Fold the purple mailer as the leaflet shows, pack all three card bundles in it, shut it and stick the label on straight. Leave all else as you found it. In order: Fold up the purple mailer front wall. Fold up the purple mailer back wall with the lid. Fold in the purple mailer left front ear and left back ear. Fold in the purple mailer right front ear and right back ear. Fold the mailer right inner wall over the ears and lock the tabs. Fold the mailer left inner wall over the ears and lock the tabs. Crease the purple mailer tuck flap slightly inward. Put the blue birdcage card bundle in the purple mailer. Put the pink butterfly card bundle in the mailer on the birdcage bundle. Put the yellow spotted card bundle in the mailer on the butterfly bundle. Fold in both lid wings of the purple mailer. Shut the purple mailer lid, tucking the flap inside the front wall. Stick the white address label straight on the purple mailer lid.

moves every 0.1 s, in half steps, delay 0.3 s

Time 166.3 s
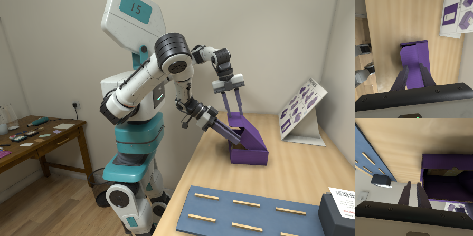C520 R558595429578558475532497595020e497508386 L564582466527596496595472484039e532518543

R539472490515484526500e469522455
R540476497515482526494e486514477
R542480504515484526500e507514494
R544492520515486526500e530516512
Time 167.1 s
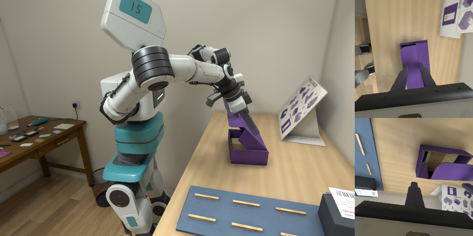C520 R574585425551586506515484598000e488515368 L564582466528596496595472484039e532517543

R549534572514496519500 L499500502493500469500
R549534570514496519500 L497500501496500477500
R549534570514496519500 L500500500498500488500
R544538561512496513500
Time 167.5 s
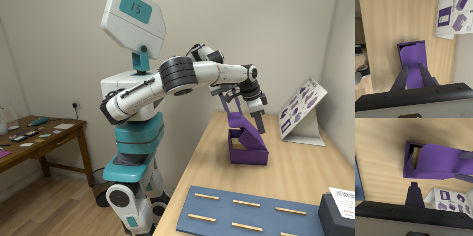C520 R585591439536592519513476596000e503522380 L564582466540592493590460484039e531515545

R534546550509498510500
R522550535505500504500
R512550524502500501500
R504546517
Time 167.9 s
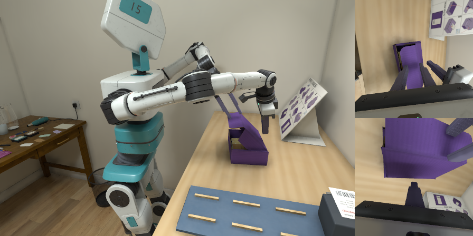C520 R595599455521593529513468594000e516534397 L564582466550586491585449485039e530514546

R498540514
R496528509
hold
hold
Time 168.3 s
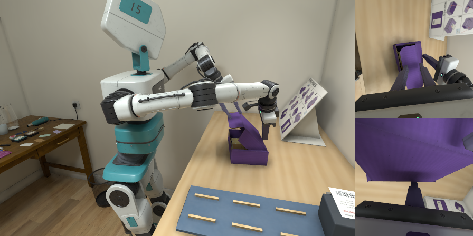C520 R598610461518593531514466593000e520542404 L564582466549586491585450485039e530514546

hold
R495506502
L504506500
L509512499
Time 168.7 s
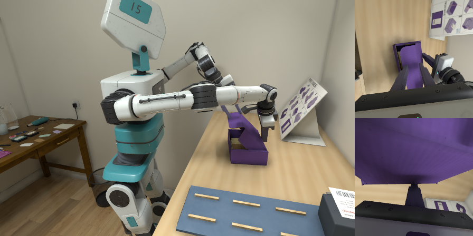C520 R598613462519593531514466593000e520543404 L564582466549587491585450485039e530514546

L512518498
L514520497
L512520498
L510520497500502500500
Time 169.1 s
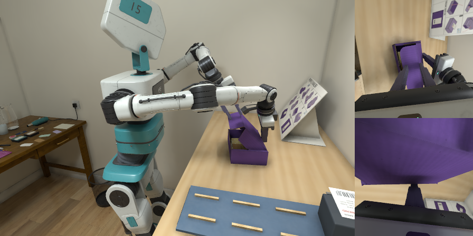C520 R598613462519593531514466593000e520543404 L565583466549587491585450485039e530514546

L512528498
L512534498
L516540498
L519544497501500503500
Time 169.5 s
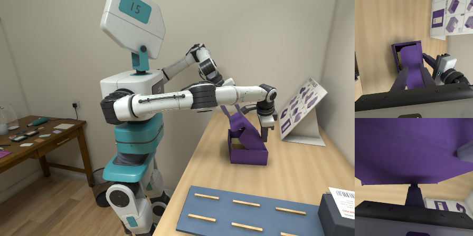C520 R598613462520593531514466593000e520543404 L565585466550586491585449485039e531516546

L523544496
L530544495
L519522497
L512514498
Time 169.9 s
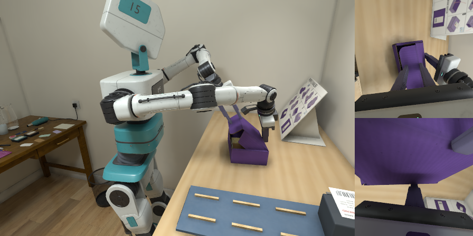C520 R598613462520593531514466593000e520543405 L566590466550586491585449485039e532517545

L510512497
L507508499
L502510501
L497518501e501500498
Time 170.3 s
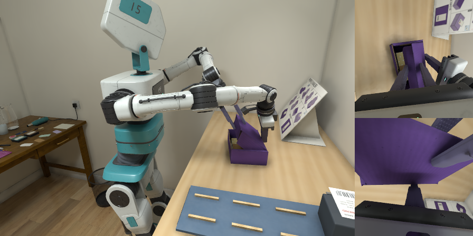C520 R598614462519593531514466593000e520543404 L569594465549587491585450485040e534520544

L495524502
L495526502
L495528502
L492530503
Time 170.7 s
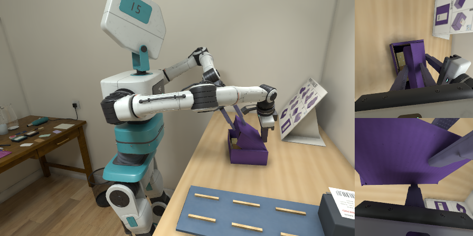C520 R598614462519593531514466593000e520543404 L569596465549586491585450485041e534521544

L490530503
L490530503
L493524501
hold
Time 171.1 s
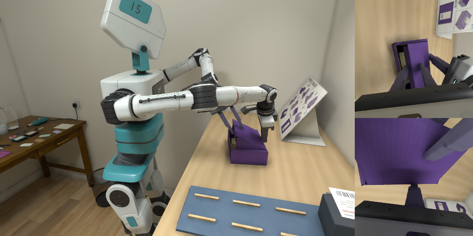C520 R598614462519593531514466593000e520543404 L567600465550586491585449485041e534522544

hold
hold
R495488496 L488506504504500512504
R496472490 L474506507504500523507
R500460485 L474510507506500528500
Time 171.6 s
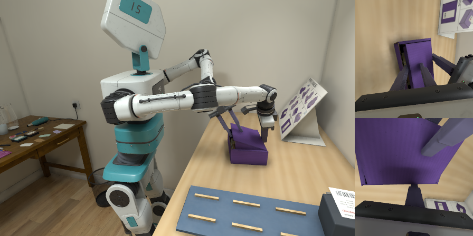C520 R598614462519593531514466593000e520543404 L566604465550586491585449485041e535523543

R502462486 L481514505507500531509
R501466487 L484516502505500535500
R501468487 L486518503506500537500
R500480494 L488520502507500535500
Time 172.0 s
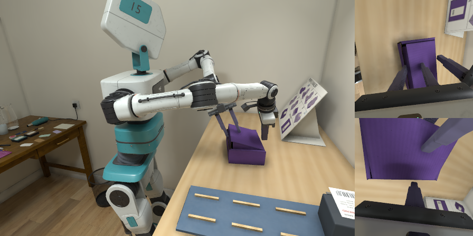C520 R597610461519593531514466593000e519540403 L563605466541591493590459484047e536525544

L493520501507500531500
L496514500503500519500
hold
R500500500
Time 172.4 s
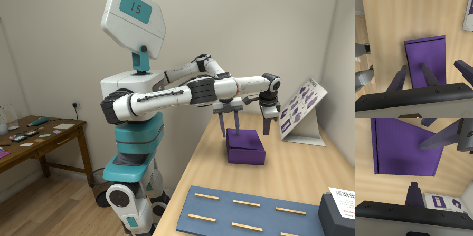C520 R597602458519593531514466593000e518537402 L560608467514599498598486483051e538530541

hold
hold
hold
R505492487511504494510
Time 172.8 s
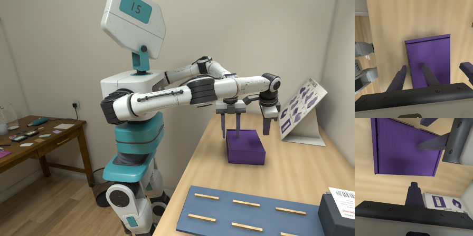C520 R597602458519593531514466593000e518538402 L560609467506600499598494483051e539533540

R513482473525508486519
R517476464530510484500
R515476467530510484524
R513476469530512484500e464516425
R514476467530514484500e461518430 L498500499
